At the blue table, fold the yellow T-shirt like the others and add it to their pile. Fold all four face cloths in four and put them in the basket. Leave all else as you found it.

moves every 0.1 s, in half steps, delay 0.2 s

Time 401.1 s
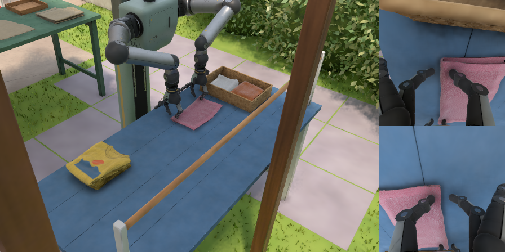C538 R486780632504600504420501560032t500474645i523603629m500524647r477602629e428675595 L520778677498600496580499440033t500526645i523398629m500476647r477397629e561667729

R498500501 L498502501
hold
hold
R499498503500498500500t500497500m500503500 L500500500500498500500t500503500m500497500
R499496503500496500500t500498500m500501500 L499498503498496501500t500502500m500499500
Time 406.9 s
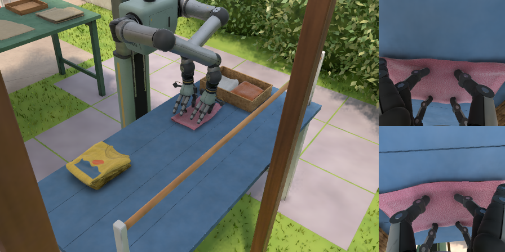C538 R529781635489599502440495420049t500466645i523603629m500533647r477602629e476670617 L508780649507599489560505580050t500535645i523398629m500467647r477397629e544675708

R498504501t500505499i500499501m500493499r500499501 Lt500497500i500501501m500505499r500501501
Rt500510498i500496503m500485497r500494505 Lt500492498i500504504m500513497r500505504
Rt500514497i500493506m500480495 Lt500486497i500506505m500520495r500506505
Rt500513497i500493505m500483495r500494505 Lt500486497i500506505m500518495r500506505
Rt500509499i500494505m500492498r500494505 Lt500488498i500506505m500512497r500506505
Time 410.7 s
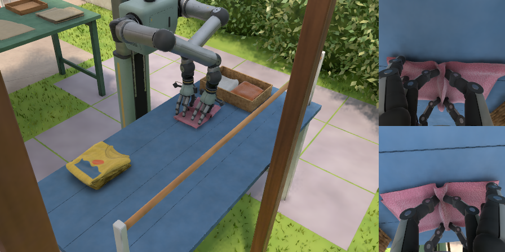C538 R529781635488599502440495420005t500487643i523590639m500509644r477588641e477670617 L508780649507599488560505580007t500513643i523422645m500488645r477422645e544675708

Ri500498501
Ri500497501
Rr500497501
Ri500497501
Ri500496502r500497501
Ri500495502r500497501
hold
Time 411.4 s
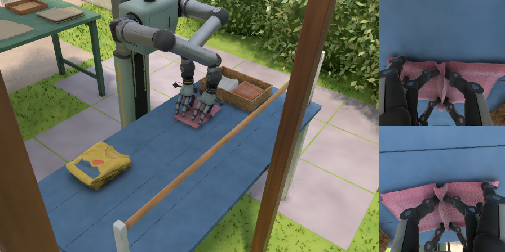C538 R529781635488599502440495420005t500487643i523582643m500509644r477580644e477670617 L508780649507599488560505580007t500513643i523423645m500488645r477422645e544675708

hold
R498500501 L498500501
R498496501 L498498501
R498490501 L500492500
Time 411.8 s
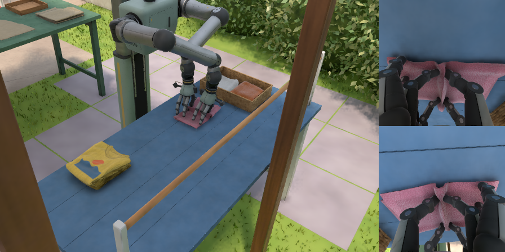C538 R529781635488599502440495420005t500487643i523577645m500509644r477578645e476670617 L508779649507599488560505580006t500512643i523423645m500488645r477422645e544675708

R499484503 L501484502m500516493e498484501
R499476503 L499476503
R499470503 L499470503
R499464503 L499464503t500491497
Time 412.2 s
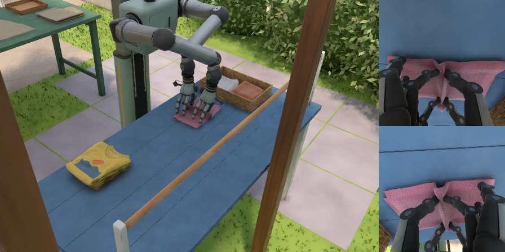C538 R529778635488599502440495420005t500487643i523577645m500509644r477578645e476667617 L508776649507599488560505580005t500511643i523423645m500488645r477422645e544672708

R501458502 L501460502
R499456503 L502458503
R501456504 L501456504
R502456506 L501454504t500491496
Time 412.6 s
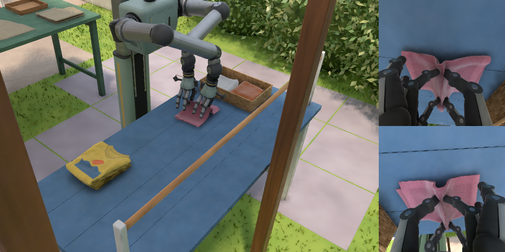C538 R529769635488599502440495420005t500487643i523577645m500509644r477578645e474662617 L508768649507599488560505580005t500511643i523423645m500488645r477422645e545667710

R502456506 L502456506
R502456506 L505456507e499468513
R503456508 L505456507e499468513
R504454509 L503456508e500468514
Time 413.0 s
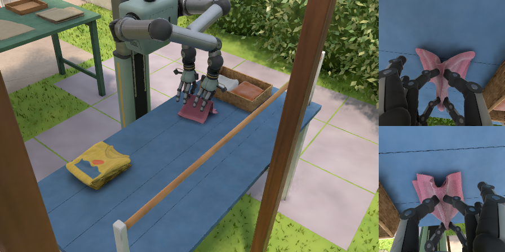C538 R530759636489599502440495420005t500487643i523577645m500509644r477578645e472657618 L509758650507599488560505580005t500511643i523423645m500488645r477422645e545661713

R504456509 L504458509e496460515
R504458509 L504458509e492454517
R505460511 L506458508e495460518
R505462511e499468520 L507464510e500472517
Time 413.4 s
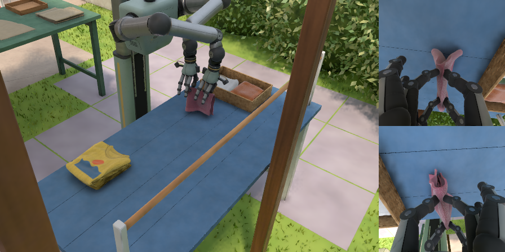C538 R531749637488599502440495420005t500487643i523577645m500509644r477578645e471651620 L510748651507599488560505580005t500511643i523423645m500488645r477422645e545652717

R504468509e500464524 L505470511
R503476508e501474519 L504476509
R503482508 L502482506
R502488503 L501490504
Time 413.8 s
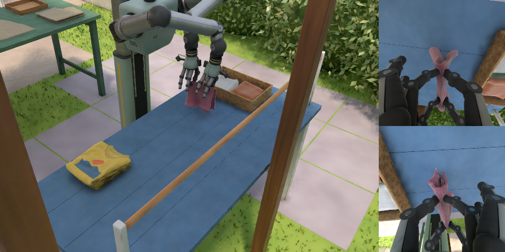C538 R533741639488599502441495420005t500487643i523577645m500509644r477578645e471645625 L511740653507599488560505580005t500511643i523423645m500488645r477422645e545647720

R501494502 L502494503
R499498503
hold
hold
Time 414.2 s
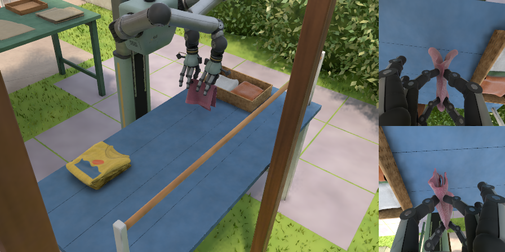C538 R533740640488599502441495420005t500487643i523577645m500509644r477578645e471644625 L512739654507599488560505580005t500511643i523423645m500488645r477422645e545646721

hold
hold
hold
B497505500
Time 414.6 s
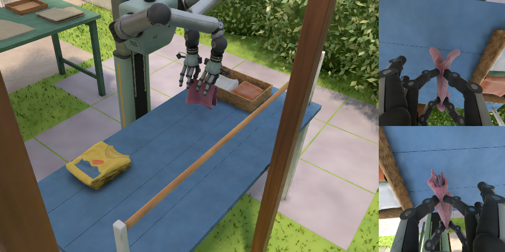C538 R533740640488599502441495420005t500487643i523577645m500509644r477578645e471644625 L512739654507599488560505580005t500511643i523423645m500488645r477422645e545646721

B490517500
L499498506500500500500 B481530500
B474540500
L500498510 B473543500
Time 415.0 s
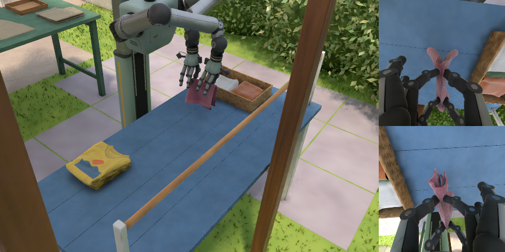C538 R534741646488599503440496420005t500487643i523577645m500509644r477578645e472644633 L512739660507599489560505580005t500511643i523423645m500488645r477422645e546646729

B475539500
B482528500
B491514500
L497502495
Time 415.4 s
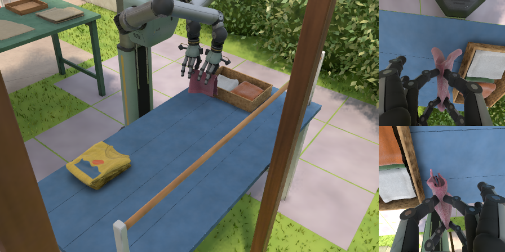C538 R535740668488599502441495420005t500487643i523577645m500509644r477578645e474644653 L514739682507599488560505580005t500511643i523423645m500488646r477422645e547646748

hold
hold
hold
hold
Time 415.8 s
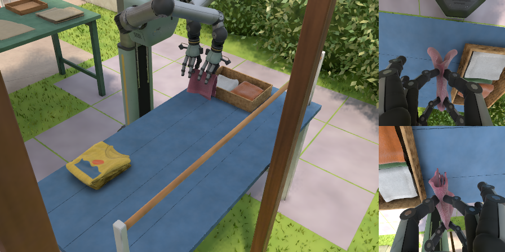C538 R535740667488599503440495420005t500487643i523577645m500509644r477578645e474644653 L514739681507599489560505580005t500511643i523423645m500488646r477422645e547646749

hold
hold
hold
hold
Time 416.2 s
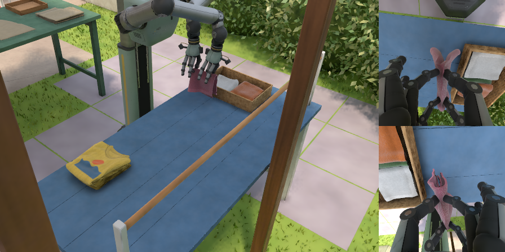C538 R535740668488599502441495420005t500487643i523577645m500509644r477578645e474644653 L514739682507599489560505580005t500511643i523423645m500488646r477422645e547646749

R498498501500502500500 L499498503500502500500
R498494501500504500500 L501494504500504500500
R497492499501506502500 L501492504501506502500
R496490501501508502500 L500492507501508502500
